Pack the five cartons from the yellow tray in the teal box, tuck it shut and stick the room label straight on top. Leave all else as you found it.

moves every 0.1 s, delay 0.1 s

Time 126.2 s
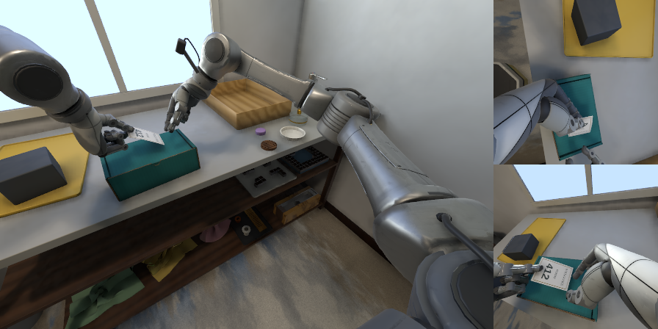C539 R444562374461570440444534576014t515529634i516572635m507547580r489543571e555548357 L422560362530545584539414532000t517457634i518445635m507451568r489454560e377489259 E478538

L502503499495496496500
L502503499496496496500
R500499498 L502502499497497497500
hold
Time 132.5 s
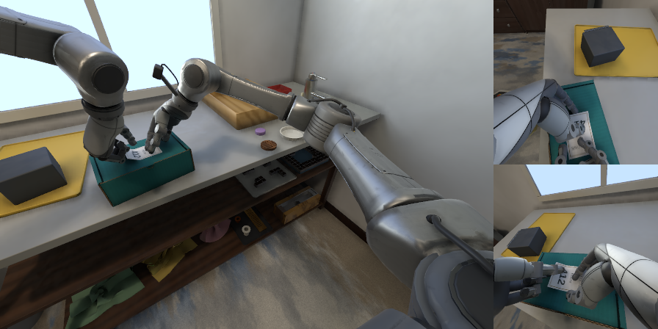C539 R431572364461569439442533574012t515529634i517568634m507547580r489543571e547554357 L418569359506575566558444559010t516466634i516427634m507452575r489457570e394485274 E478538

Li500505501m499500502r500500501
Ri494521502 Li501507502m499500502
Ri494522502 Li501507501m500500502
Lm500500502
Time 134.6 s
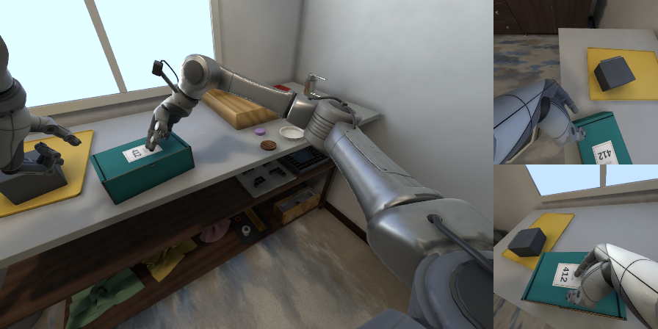C538 R432570365462570439442533575018t515529634i515581636m507547581r489543571e547552358 L407551326508569572559439553019t515474634i517425635m507453580r489457571e376477236 E478538

R498498500i496512500 L496485457503501499500e481509456
R497496497i496508500 L497488466502500499500e482514467
R490496491500498499500i497503500 L498492478501500499500e486513481
R479497481500496500500i498497500
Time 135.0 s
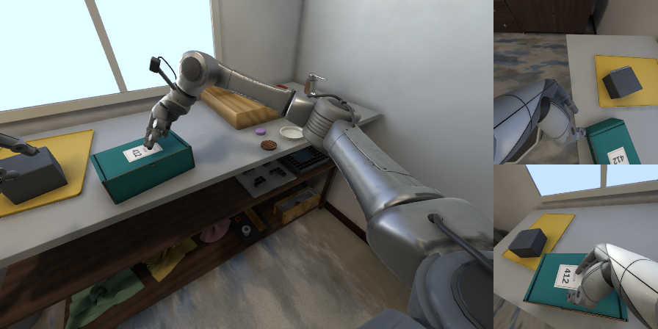C538 R430569364463570439442534574022t515529634i513590637m507547581r489543571e545551358 L405545312510566574558436549019t515474634i517425635m507453580r489457571e369482220 E478538

R476500479500496500500i500491500
R484505485i502487499
R494508493i502487499
R500510497i502490498 L502499499
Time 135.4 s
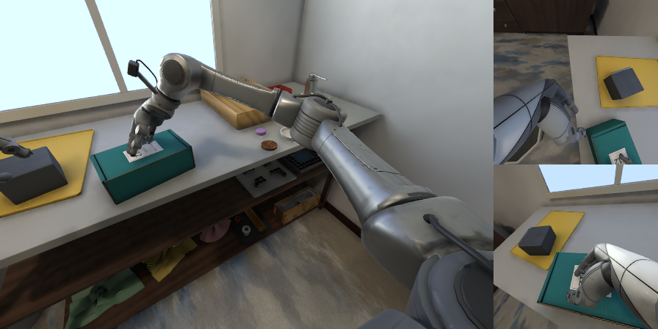C538 R422570357465570438439534572016t515529634i516577636m507546580r489543571e538551357 L406546311510566574558436550019t515474634i517425635m507453580r489457571e369482220 E478538

R501509499i501494499
R501507500i500498499
R501503499i499501500
R502501499
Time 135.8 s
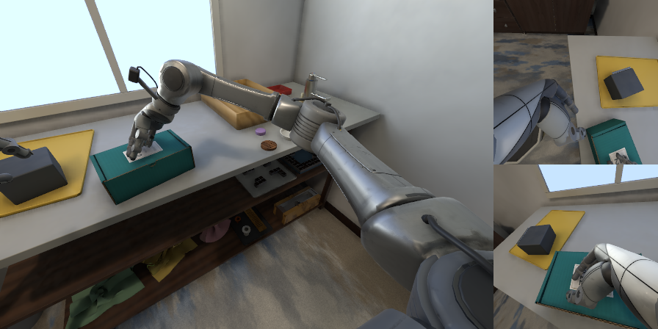C538 R422572357465570438439533572011t515530634i518568634m507546580r489543571e538552357 L406546311510566574558436550019t515474634i517425635m507453580r489457571e369482220 E478538

R502498499i498504501
R502496499i498505501
R502494499i498505501
R501492500i498504501
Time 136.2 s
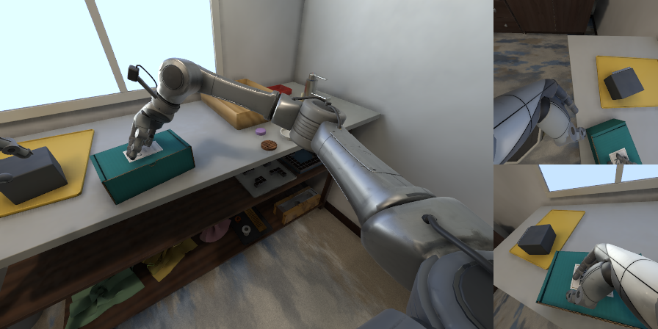C538 R422571357465570438439534572013t515530634i516572635m507547581r489543571e538552357 L406546311510566574558436550019t515474634i517425635m507453580r489457571e369482220 E478538

R503486500i500501501
R506478501i500499500
R517474505501502502500
R532477509503504505500
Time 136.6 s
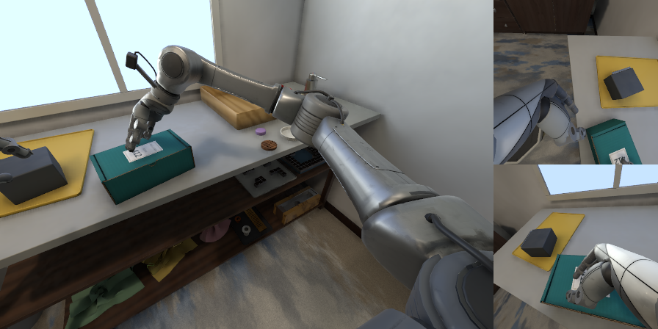C538 R425563358464570438440533573014t515530634i516572636m507547581r489543571e541548357 L406546311510566574558436550019t515474634i517425635m507453580r489457571e369482220 E478538

R545482511505506507500
R550485512505506507500
R550487513505506507500
R549488512505506508500
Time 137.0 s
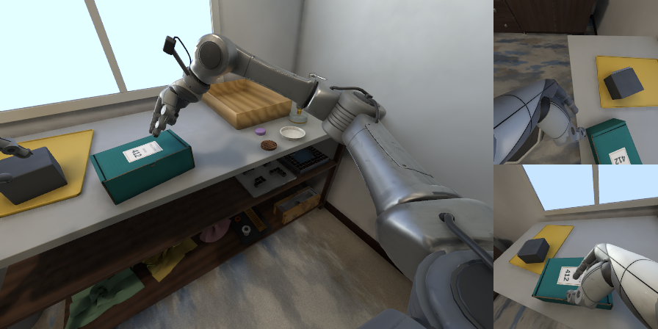C539 R444556364451570448444521580014t515530634i516572636m507547581r489543571e563548356 L405546311510566574558436550019t515474634i517425635m507453580r489457571e369482220 E478538

R549489512505506508500
R549489512505506507500
R549488512505507507500
R548488512505507507500e549500478
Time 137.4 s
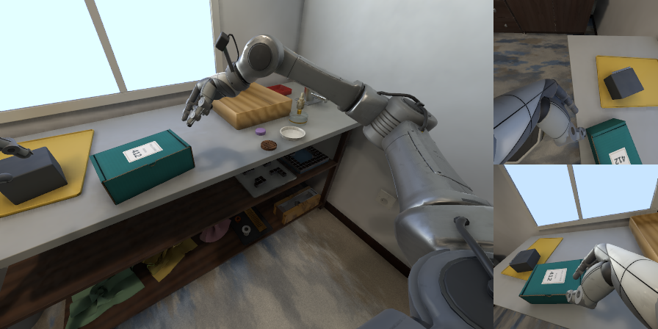C539 R465552370438567459451508587014t515530634i516572636m507547581r489543571e587549349 L405546311510566574558436550019t515474634i517425635m507453580r489457571e369482220 E478538

R542490510504505506500e541500479
R533492507503504505500
R520495505502503503500
hold
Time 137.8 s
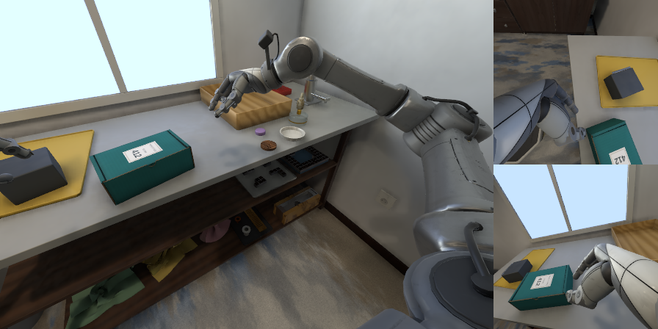C538 R478548374431565467457500590014t515530634i516572636m507547581r489543571e599549342 L405546311510566574558436550019t515474634i517425635m507453580r489457571e368482220 E478538

R501498499
hold
R500499499
hold
hold
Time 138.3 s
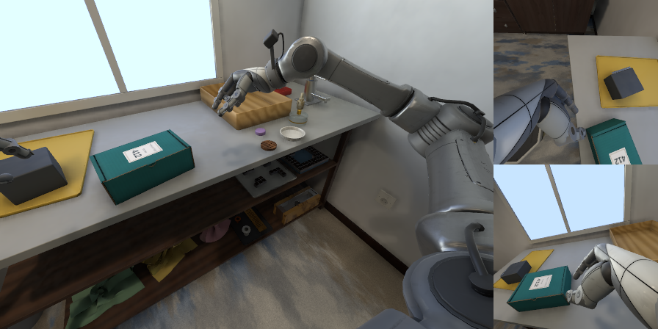C538 R479548375431564467457500590014t515530634i516572636m507547581r489543571e601549341 L405546311510566574558436550019t515474634i517425635m507453580r489457571e369482220 E478538

R499499499 L499499497
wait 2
L500499499
R500500499
hold
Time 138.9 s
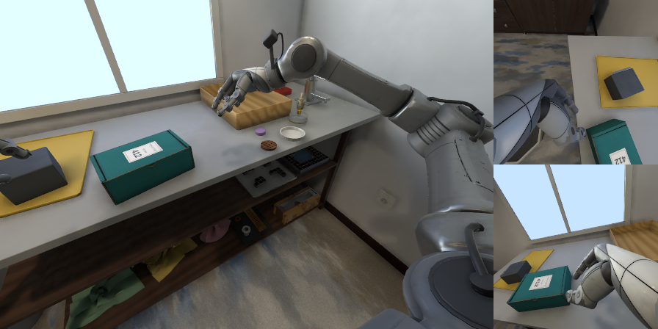C538 R479548375431564467457500590014t515530634i516572636m507547581r489543571e601549341 L405546311510566574558436550019t515474634i517425635m507453580r489457571e368482219 E478538

hold
hold
hold
hold
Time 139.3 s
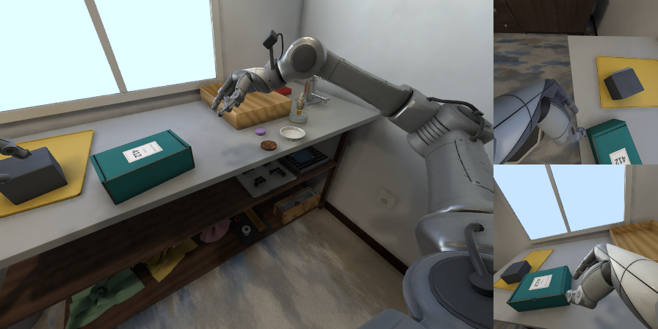C538 R479548375431564467457500590014t515530634i516572636m507547581r489543571e601549341 L405546311510566574558436550019t515474634i517425635m507453580r489457571e368482219 E478538

hold
hold
hold
hold
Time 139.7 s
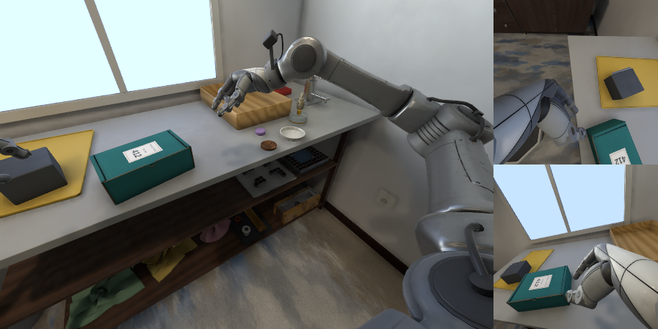C538 R479548375431564467457500590014t515530634i516572636m507547581r489543571e601549341 L405546311510566574558436550019t515474634i517425635m507453580r489457571e368482219 E478538

done
